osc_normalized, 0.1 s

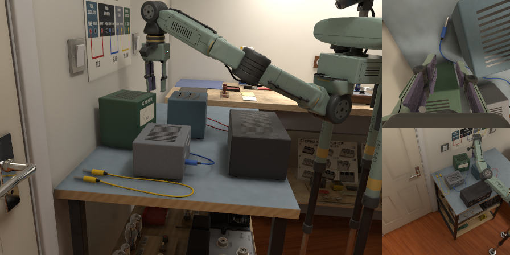R 814 -170 172, -4 -3 -100, -77 64 1, 35. Base. Camera 987 935 386, -25 -92 -31, -97 25 4

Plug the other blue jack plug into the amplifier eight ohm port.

[-0.015, -0.064, -0.122, -0.018, -0.005, -0.121, 0.42, 0.000, 0.000, 0.000]
